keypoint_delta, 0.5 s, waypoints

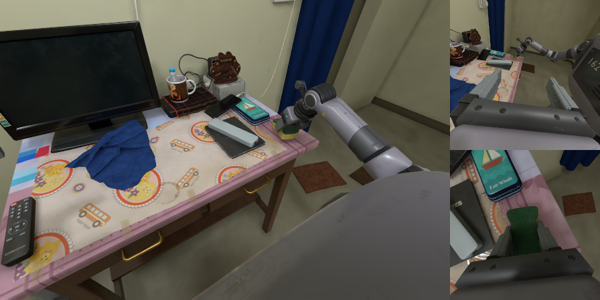R 225 417 593, -15 83 54, 96 -1 29, 49. L -280 167 143, 81 19 56, 57 -2 -82, 94. Camera 470, 0 67 74, 100 0 0

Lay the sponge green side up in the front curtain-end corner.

R499500499504500501496500499
